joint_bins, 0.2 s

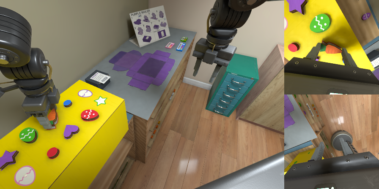R joints 142 48 -130 120 -75 28 28, 436 -365 349, 0 0 -100, -81 -59 0, 50. L joints 123 17 -119 113 -71 21 83, 479 187 281, 2 17 -98, 99 -12 0, 67. Torso joints 758. Base. Head -18 47. Camera 126 -25 674, 65 -21 -73, -31 -95 0

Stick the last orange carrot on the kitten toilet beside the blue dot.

129 128 128 129 128 128 129 116 125 128 128 130 129 124 130 145 128 128 128 128 128 128
